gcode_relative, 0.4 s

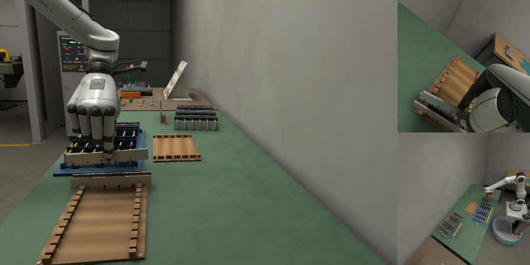R 510 -132 98, 0 -1 -100, -19 -98 1, 0, tips 21 56 176, 24 76 178, 9 64 90, -14 60 80, -31 59 73. Base. Camera 482 -863 344, 33 91 -26, 94 -34 2

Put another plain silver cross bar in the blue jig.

G91 G1 X4.9 Y97.5 Z12.6 A-0.8 B1.8 C-1.4 S0.4
